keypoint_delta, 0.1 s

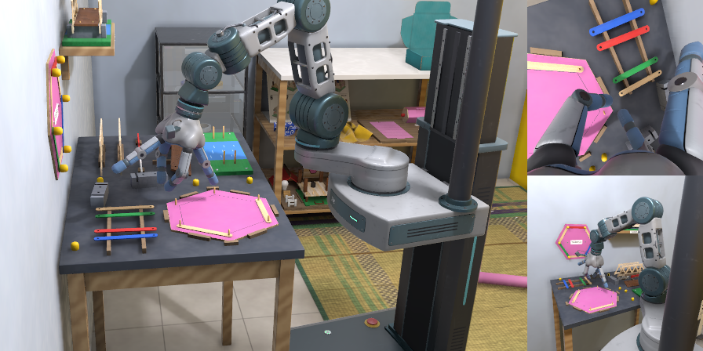R -196 582 1379, -29 95 -10, -53 -8 85, 19, tips 0 -19 157, 124 0 139, 0 19 158, -124 0 139. Camera 1442, 2 38 93, 100 -4 0

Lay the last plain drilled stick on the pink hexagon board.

R465498493515505509526509505t500500500i500500500m500500500r500500500
